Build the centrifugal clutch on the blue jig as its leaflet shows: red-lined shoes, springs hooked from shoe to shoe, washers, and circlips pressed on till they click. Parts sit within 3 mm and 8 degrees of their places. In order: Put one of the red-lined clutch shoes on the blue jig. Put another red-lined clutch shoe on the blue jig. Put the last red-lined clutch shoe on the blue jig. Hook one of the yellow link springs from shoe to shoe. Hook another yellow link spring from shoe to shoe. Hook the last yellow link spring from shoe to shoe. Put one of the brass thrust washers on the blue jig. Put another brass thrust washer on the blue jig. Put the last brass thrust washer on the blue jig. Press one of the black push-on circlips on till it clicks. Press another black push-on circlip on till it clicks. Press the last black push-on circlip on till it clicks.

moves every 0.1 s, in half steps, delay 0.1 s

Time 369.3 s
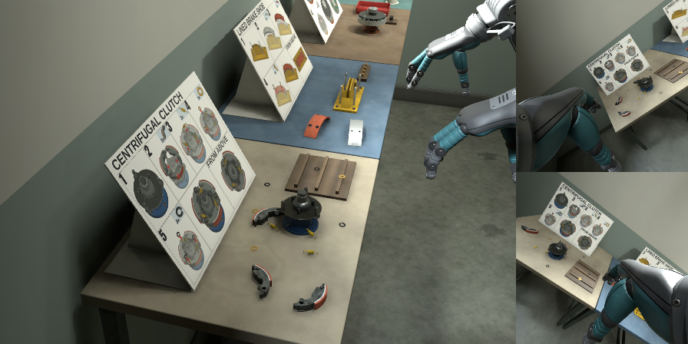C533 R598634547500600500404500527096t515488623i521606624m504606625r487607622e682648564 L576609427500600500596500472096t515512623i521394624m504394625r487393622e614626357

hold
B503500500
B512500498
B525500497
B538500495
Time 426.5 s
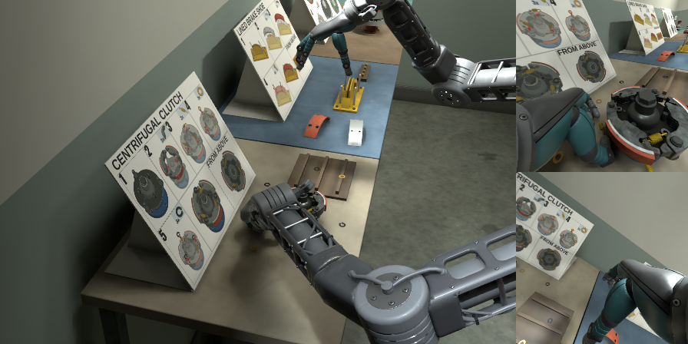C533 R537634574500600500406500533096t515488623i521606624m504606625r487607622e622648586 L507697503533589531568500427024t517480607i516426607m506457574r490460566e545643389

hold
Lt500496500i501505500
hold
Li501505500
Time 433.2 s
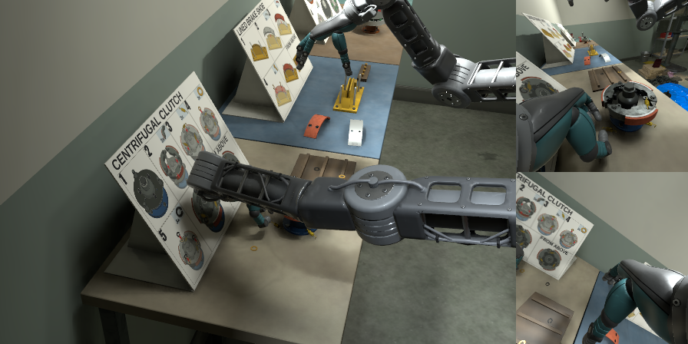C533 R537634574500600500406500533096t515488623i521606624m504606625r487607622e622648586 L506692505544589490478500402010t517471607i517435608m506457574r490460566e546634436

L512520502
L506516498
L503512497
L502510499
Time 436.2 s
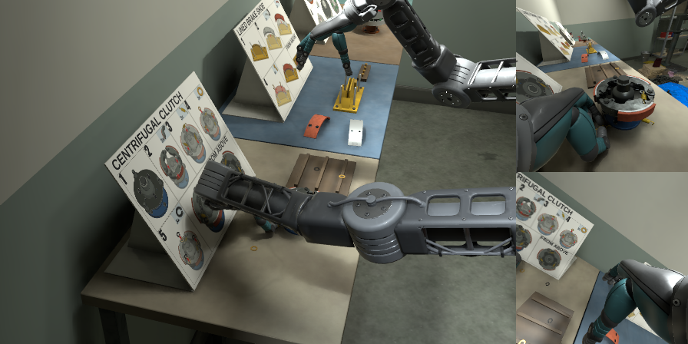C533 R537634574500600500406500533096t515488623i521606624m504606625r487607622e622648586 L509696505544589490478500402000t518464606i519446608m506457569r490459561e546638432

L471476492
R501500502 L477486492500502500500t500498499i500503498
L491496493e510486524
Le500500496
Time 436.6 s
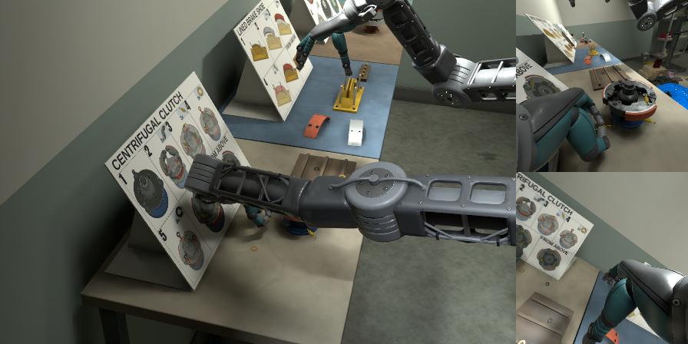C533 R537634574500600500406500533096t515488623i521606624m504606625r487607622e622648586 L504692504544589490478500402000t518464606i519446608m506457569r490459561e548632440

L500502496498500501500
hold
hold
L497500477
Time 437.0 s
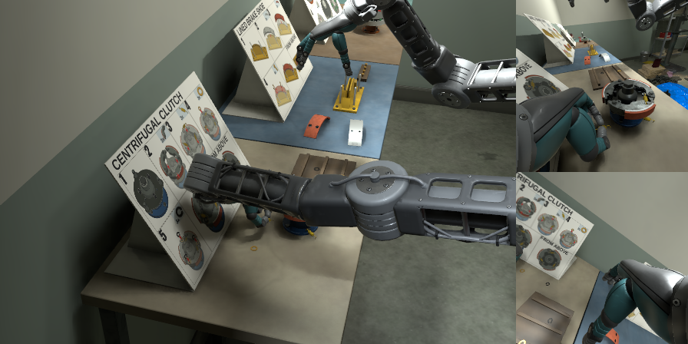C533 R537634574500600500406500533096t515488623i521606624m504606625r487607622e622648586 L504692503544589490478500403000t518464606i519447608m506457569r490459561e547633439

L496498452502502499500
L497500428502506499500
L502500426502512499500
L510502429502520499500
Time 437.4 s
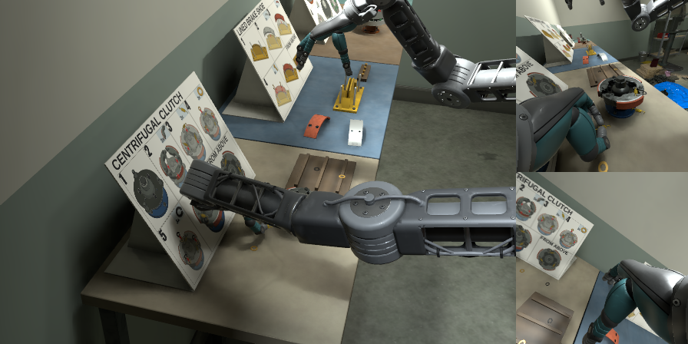C533 R537634574500600500406500533096t515488623i521606624m504606625r487607622e622648586 L503692495544589489476500403000t518464606i519447608m506457569r490459561e543635426

L515504431500526500500
L522506431500532500500
L527508433499538498500
L527510444497536499500
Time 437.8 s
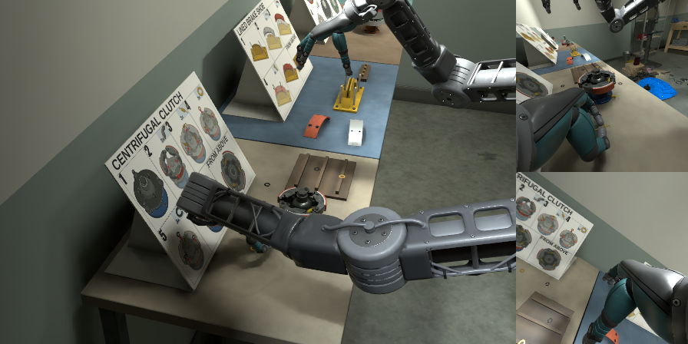C533 R537634574500600500406500533096t515488623i521606624m504606625r487607622e622648586 L506693481540590483459501409000t518465606i519447608m506457569r490459561e542638413

L521510457497530499500
L513514473499518498500
L506518487499508498500
L502518499
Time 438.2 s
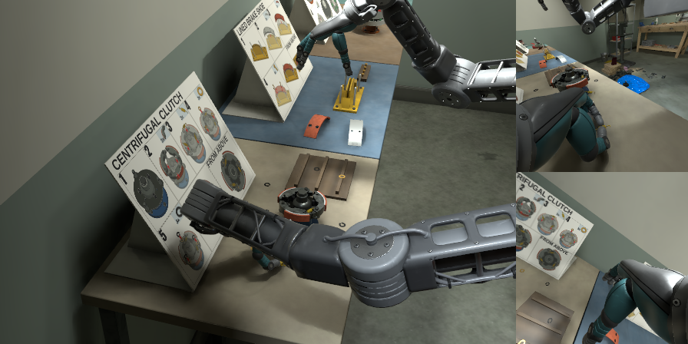C533 R537634574500600500406500533096t515488623i521606624m504606625r487607622e622648586 L510695471536589474441500419000t518465606i519447608m506457569r490459561e542639409

L501514502t500498500
Lt500499500i500501500
Lt500501500i500499500
Lt500504500i500496500
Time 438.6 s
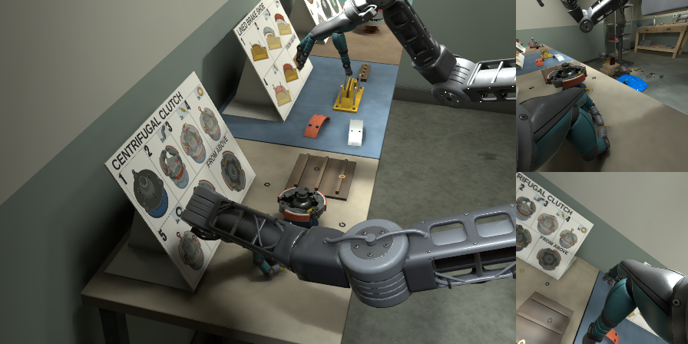C533 R537634575500600500406500533096t515488623i521606624m504606625r487607622e622648586 L510698470536589473440500420000t518465606i519447608m506457569r490459561e542640410

Lt500506500i499494500
Lt500505501i499491500m500500502r500501502
Lt500501500m500501503r500501504
Lm500501503
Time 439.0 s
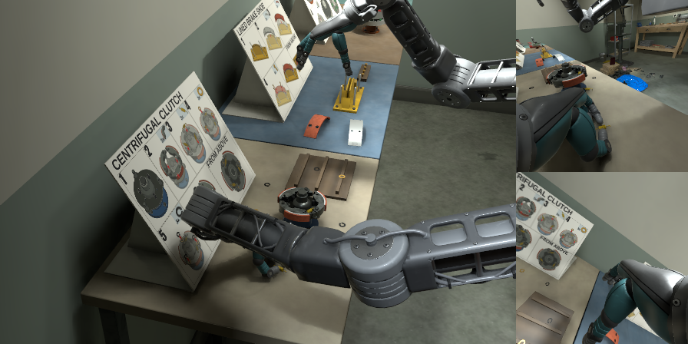C533 R537634574500600500406500533096t515488623i521606624m504606625r487607622e622648586 L510698470536589473440500420006t518470606i518440608m506457569r490459561e542640410

Li500499500m500499503r500500503
L498492501m500499503
L497486503
L497486503
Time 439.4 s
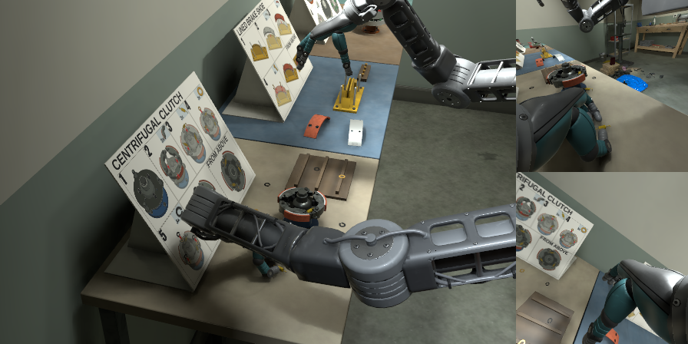C533 R537634574500600500406500533096t515488623i521606624m504606625r487607622e622648586 L510697470537589473440500420007t518469606i518437608m506457573r490460566e542640410

hold
hold
hold
L499478498
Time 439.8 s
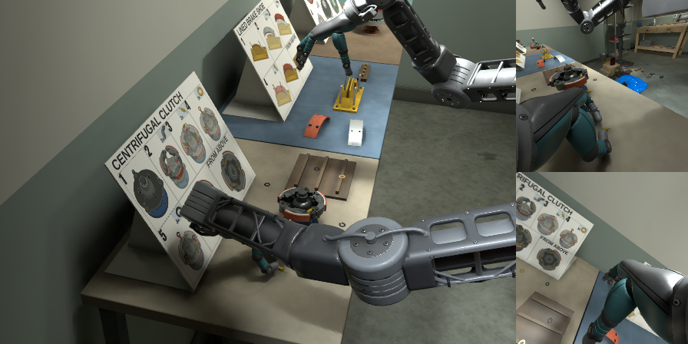C533 R537634574500600500406500533096t515488623i521606624m504606625r487607622e622648586 L510696471536589473440500420007t518469606i518437608m506457574r490460566e542639411

L497458499499496503500
L493458494495476515500e495480433
L495474489492452527500e500482392
L497490482492434533500
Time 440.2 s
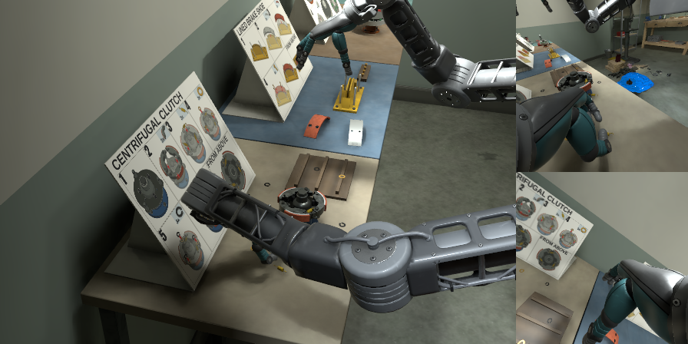C533 R537634575500600500406500533096t515488623i521606624m504606625r487607622e622648586 L509689470533591475450494414007t518469606i518437608m506457574r490460566e541637405

L500500483495426535500
L498504486496422534500
L497502486498420533500
L498504484502420532500
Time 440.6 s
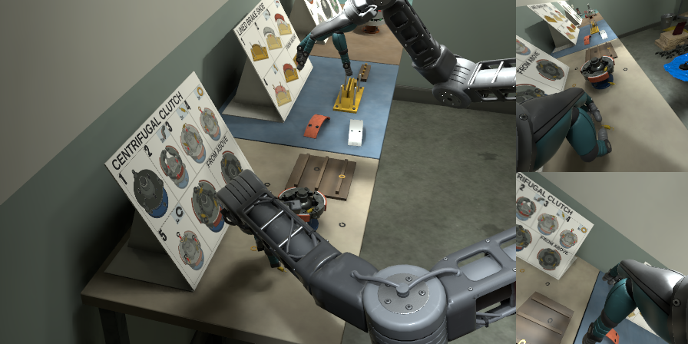C533 R537634574500600500406500533096t515488623i521606624m504606625r487607622e623648586 L508689467521597484503483401007t518469606i518437608m506457574r490460566e545634380

L498504484506420530500
L498506486506422526500e526486446
L499504487509428522500
L496502491509442518500
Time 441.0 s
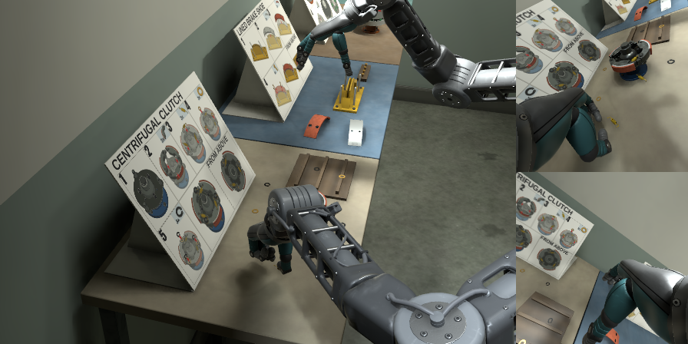C533 R537634574500600500406500533096t515488623i521606624m504606625r487607622e623648586 L507690464507600494557491419007t518469606i518437608m506457574r490460566e551631365

L497502493507458512500
L498502496504476505500
hold
hold
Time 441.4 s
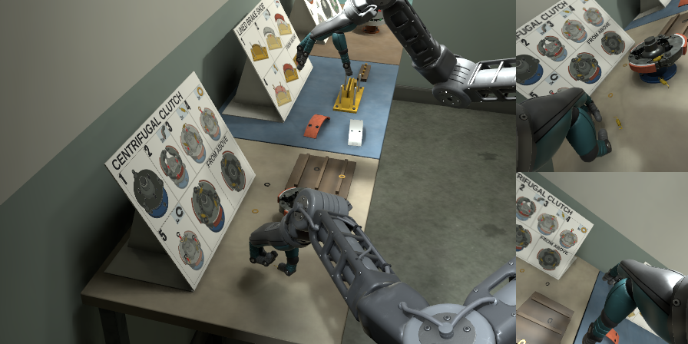C533 R537634574500600500406500533096t515488623i521606624m504606625r487607622e622648586 L506690463500600500577500436007t518469606i518437608m506457574r490460566e554633361

hold
L508508514
L516514528
L518520534
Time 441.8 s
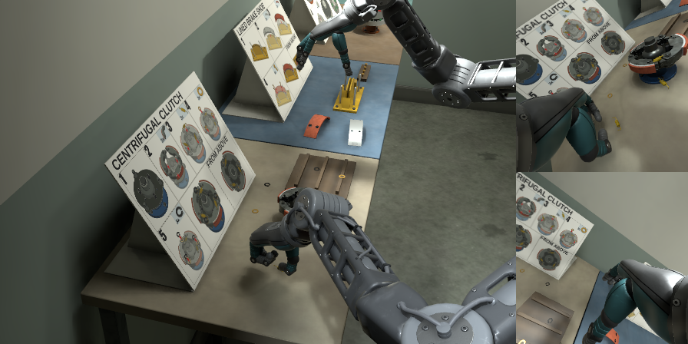C533 R537634574500600500406500533096t515488623i521606624m504606625r487607622e622648586 L507691465501600500577500436007t518469606i518437608m506457574r490460566e553633362

L513518527499500503500
L508518514
L503514503
L498512496
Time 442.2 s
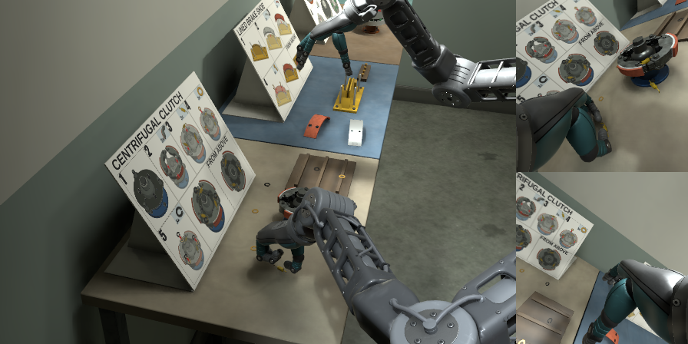C533 R537634574500600500406500533096t515488623i521606624m504606625r487607622e622648586 L510695470499600499577500436007t518469606i518437608m506457574r490460566e552636366

L495510493
L493508492
L492506490
L494506491
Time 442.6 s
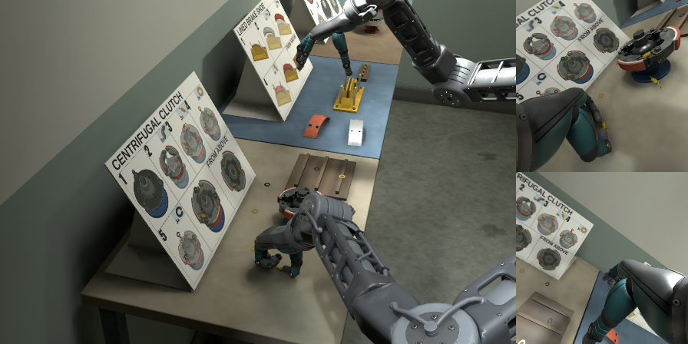C533 R537634574500600500406500533096t515488623i521606624m504606625r487607622e622648586 L509697468499600499577500436007t518469606i518437608m506457574r490460566e552637366

L495506493
hold
hold
hold
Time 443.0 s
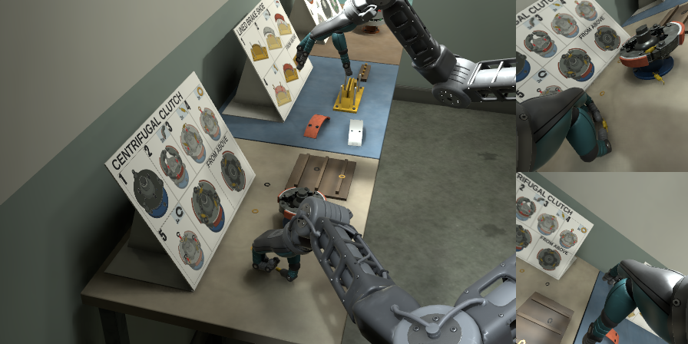C533 R537634574500600500406500533096t515488623i521606624m504606625r487607622e622648586 L508698467499600500577500436007t518469606i518437608m506457574r490460566e553637365

L500490500
L500482500t499507501i498494500
L501476502492500507500t499512501i498489500
L503480503484500513500t499510500
L507486506477500518500e483492526
